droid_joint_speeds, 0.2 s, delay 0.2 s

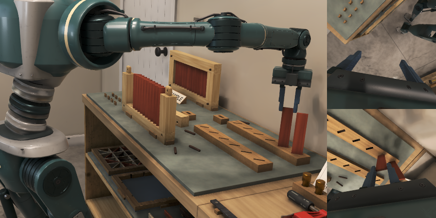R joints 96 54 -104 47 -81 85 -30, 541 -531 164, 0 -1 -100, 38 -93 1, 31. L joints 126 84 -107 123 -76 104 -34, 330 363 272, 0 0 -100, -96 -27 0, 110. Torso joints 462. Base. Camera -611 -1037 484, 72 64 -27, 67 -74 4

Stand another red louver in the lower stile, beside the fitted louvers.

[0.30, -0.02, 0.02, 0.08, -0.05, 0.30, 0.10, 0.98, 0.00, -0.01, 0.00, 0.00, 0.00, -0.01, 0.01, 0.00, 0.001, 0.000, 0.000, 0.00]
